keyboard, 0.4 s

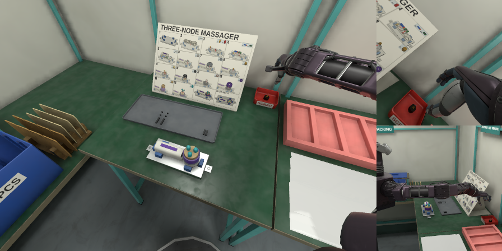R 340 350 559, 12 93 35, 25 -37 89, 54, tips 12 6 104, 20 73 105, 6 73 105, -8 33 55, -18 32 50. Base. Camera 1315, 0 76 65, 100 0 0

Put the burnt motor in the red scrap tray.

esc
